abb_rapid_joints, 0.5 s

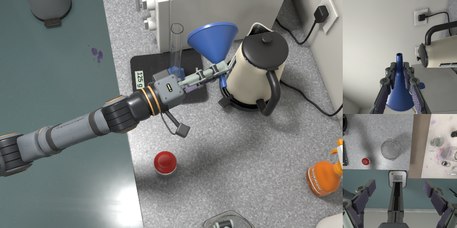R joints 114 -17 4 7 -116 19, 612 -35 441, 0 0 -100, 0 -100 0, 106. L joints 22 19 103 -11 -37 -71, 711 358 319, 97 24 2, -2 14 -99, 17. Torso joints 800. Camera 524 1 1060, 8 35 -93, 98 -21 1
T_ROB_R: MoveAbsJ [113.8,-16.8,3.6,7.4,-116.1,18.8], vmax, fine, tool0;
T_ROB_R: g_MoveTo 106.0;
T_ROB_L: MoveAbsJ [21.6,19.5,102.5,-11.1,-36.6,-71.1], vmax, fine, tool0;
T_ROB_L: g_MoveTo 16.9;
Set_torso [800.1];

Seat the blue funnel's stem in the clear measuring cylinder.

T_ROB_R: MoveAbsJ [113.6,-16.8,3.9,7.3,-116.3,18.8], vmax, fine, tool0;
T_ROB_L: MoveAbsJ [14.7,37.5,103.4,-23.7,-34.5,-81.3], vmax, fine, tool0;
T_ROB_L: g_MoveTo 0.0;
